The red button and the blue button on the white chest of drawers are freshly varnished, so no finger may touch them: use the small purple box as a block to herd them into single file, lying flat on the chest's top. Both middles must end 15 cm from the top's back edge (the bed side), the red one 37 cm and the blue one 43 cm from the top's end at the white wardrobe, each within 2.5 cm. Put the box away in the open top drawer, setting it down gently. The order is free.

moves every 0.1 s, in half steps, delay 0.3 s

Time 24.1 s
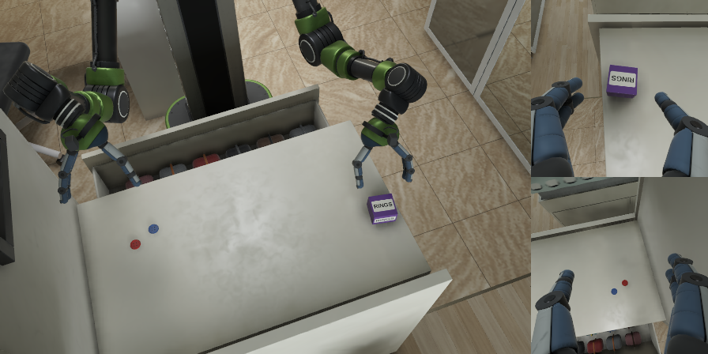C560 R402717377513575435402500480126t500425646i512574647m488574647e382746459 L557766404510573432401500486101t500560645i512441646m488441646e525756513

hold
L501506498t500495500i500505500m500505500
L501516494
L502528485t500494500i500505500m500505500
L504540479t500494500i500506500m500506500
L504546474t500494500i500506500m500506500
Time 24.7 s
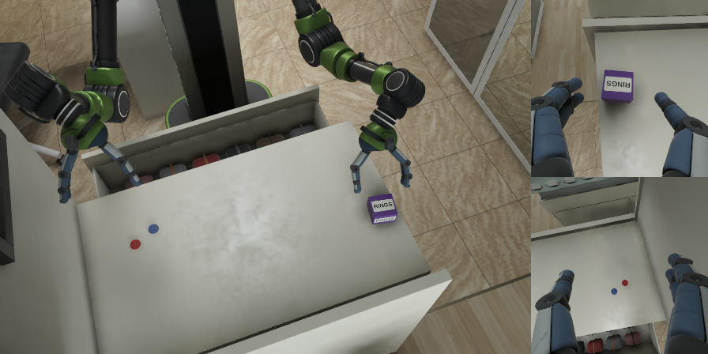C560 R402717378514575435402500480126t500425646i512574647m488574647e382746459 L556766402509572431401500487100t500559645i512442646m488442646e525755512

L504546474t500494500i500506500m500506500
L504538479t500494500i500506500m500506500
L504526486t500494500i500506500m500506500
L501514494t500494500i500505500m500505500
Lt500495500i500505500m500505500
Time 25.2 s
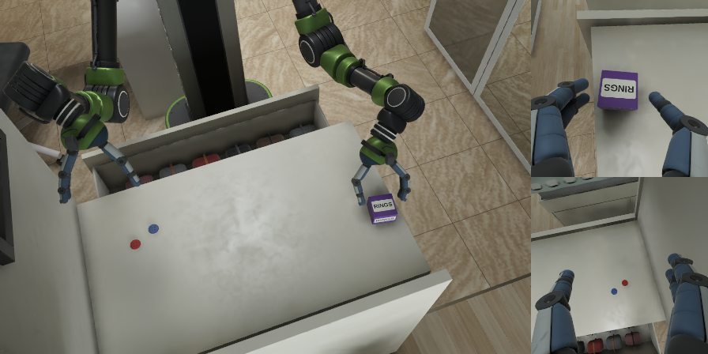C560 R402717377514575435402500480126t500425646i512574647m488574647e382746459 L557775397509572431401500487083t500550645i512451646m488451646e525753510

Lt500495500i500505500m500505500
Lt500495500i500505500m500505500
Lt500495500i500505500m500505500
Lt500495500i500505500m500505500
Lt500495500i500505500m500505500
